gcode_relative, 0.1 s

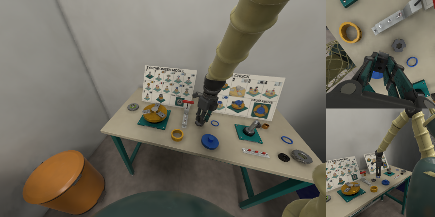R 580 -204 130, 0 0 -100, 54 -84 1, 26. Base. Camera 135 3 567, 77 3 -64, 3 -100 0

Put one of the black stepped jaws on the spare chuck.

G91 G1 X7.9 Y21.5 Z4.4 A0.0 B0.1 C1.4 S0.2
